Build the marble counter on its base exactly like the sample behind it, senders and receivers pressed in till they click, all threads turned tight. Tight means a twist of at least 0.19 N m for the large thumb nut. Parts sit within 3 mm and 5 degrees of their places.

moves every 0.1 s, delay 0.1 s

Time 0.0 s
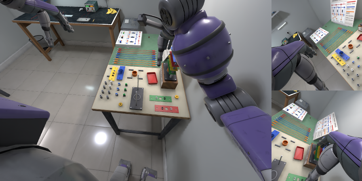C555 R528567344500600500529500596096t515488623i521606624m504606625r487607622e565565282 L427552355500600500471500404096t515512623i521394624m504394625r487393622e386545280

hold
R500498500e505496503 L500498500
Re514491508 Le499502502
R500498500e521487513 Le499504504
R500499500e524486516 Le499506505
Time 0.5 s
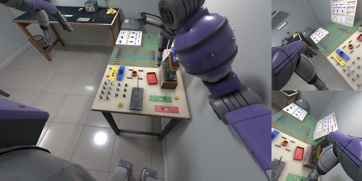C555 R528565342500600500529500596096t515488623i521606624m504606625r487607622e568563282 L427549354501600501471502404096t515512623i521394624m504394625r487393622e386543280

R501500501
L503526505
hold
hold
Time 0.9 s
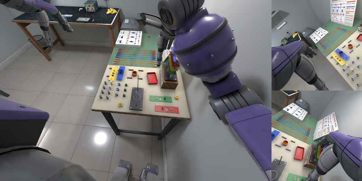C555 R528566343500600500529500596096t515488623i521606624m504606625r487607622e567563282 L427552354500600500471500404096t515512623i521394624m504394625r487393622e386544279

hold
B500502500
B500508500
B500517500
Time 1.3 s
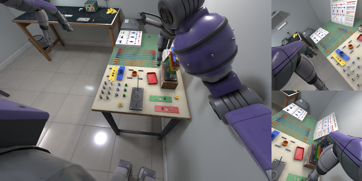C555 R527566343500600500529500596096t515488623i521606624m504606625r487607622e566563282 L426551354500600500471500404096t515512623i521394624m504394625r487393622e385544280

B500524500
L496501501 B500527500
B500524500
B500517500
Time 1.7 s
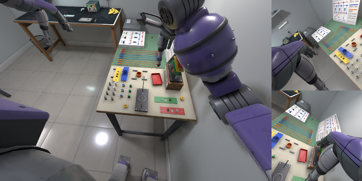C555 R528566343500600500529500596096t515488623i521606624m504606625r487607622e568563282 L427552354500600500471500404096t515512623i521394624m504394625r487393622e386544279

hold
B500504495
R502500499 B500507487
B501514476
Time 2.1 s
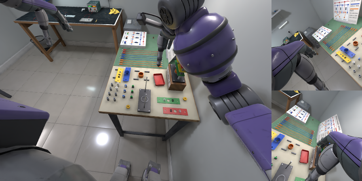C555 R527566343500600500529500596096t515488623i521606624m504606625r487607622e566563282 L426551354500600500471500404096t515512623i521394624m504394625r487393622e384544280

B502520467
B503525459
B503529452
B503533446
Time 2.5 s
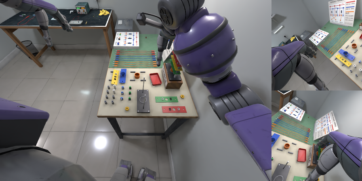C555 R527566343500600500529500596096t515488623i521606624m504606625r487607622e568563283 L427551354500600500471500404096t515512623i521394624m504394625r487393622e386544277

B503536441
B504537439
B504538438
B504537438
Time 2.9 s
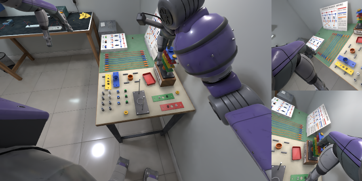C555 R527565343500600500529500596096t515488623i521606624m504606625r487607622e567563282 L427551354500600500471500404096t515512623i521394624m504394625r487393622e385544280

B504536440
B504533446
B503529452
B502525458
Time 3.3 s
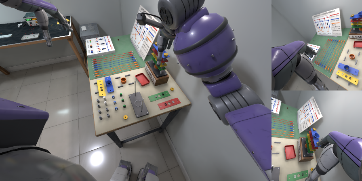C555 R527566343500600500529500596096t515488623i521606624m504606625r487607622e567563282 L427551354500600500471500404096t515512623i521394624m504394625r487393622e386544280

B502520466
B501515475
B501509485
hold
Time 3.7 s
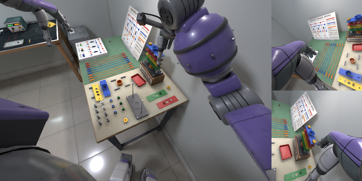C555 R527566343500600500529500596096t515488623i521606624m504606625r487607622e568563282 L427551354500600500471500404096t515512623i521394624m504394625r487393622e386544279

hold
hold
hold
hold
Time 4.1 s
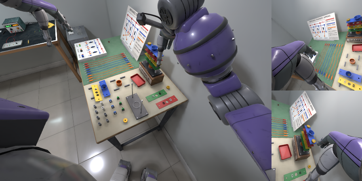C555 R527566343500600500529500596096t515488623i521606624m504606625r487607622e567563282 L427551354500600500471500404096t515512623i521394624m504394625r487393622e385544280

hold
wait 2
Lm500503500
Li498500500m500520498r500513502
Li496500500m500547483r500540494
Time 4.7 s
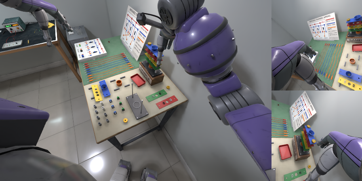C555 R527566343500600500529500596096t515488623i521606624m504606625r487607622e567563282 L427551354500600500471500404096t515512623i521394624m504396625r487394622e385544280

Li495500500m502555459r502561468
Lm502538455r503550450
Li498500500m502514468r503523453
Lr501504475
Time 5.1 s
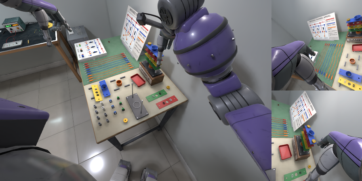C555 R527566343500600500529500596096t515488623i521606624m504606625r487607622e567563282 L427551354500600500471500404072t515512623i516396624m506455582r490459582e385544280

hold
Lt500499500i500501500r500500498
R506504494500499500500e512501495 L504507501500501500500t500494502i500507502
R514509485500497501500e530501488 L509517503500503501500t500489501i500512501
